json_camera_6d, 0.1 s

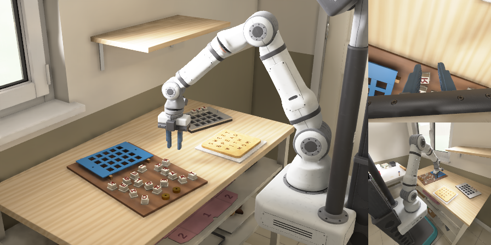R -36 84 1713, 0 91 41, 95 13 -29, 29. Base. Camera 834, 0 -92 -40
{"arm": {"position": [-0.036, 0.084, 1.713], "rotation": [0.318, -0.385, 0.866, 0.948, 0.131, -0.290], "gripper": 0.029}, "base": [0.000, 0.000, 0.000]}

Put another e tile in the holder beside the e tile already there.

{"arm": {"position": [-0.047, 0.111, 1.655], "rotation": [0.226, -0.388, 0.894, 0.974, 0.091, -0.206], "gripper": 0.029}, "base": [0.000, 0.000, 0.000]}
